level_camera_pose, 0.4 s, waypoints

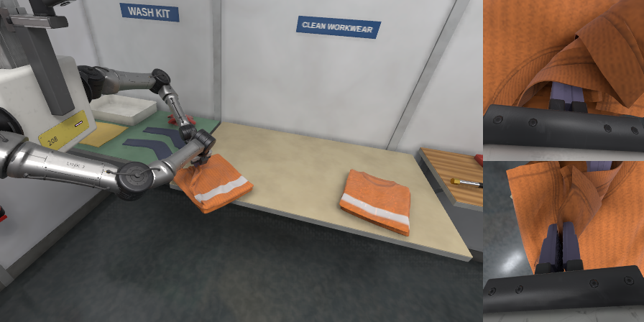R -178 630 890, -29 89 36, 78 0 62, 5. L -182 709 984, 36 82 -45, -78 0 -62, 0. Base. Camera 1555, 3 57 82, 100 -5 0
R455658472471589536578500562005 L454677496536582455422500438000 B500500500

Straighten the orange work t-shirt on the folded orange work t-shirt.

R455657472471589536578500562000 L454678496
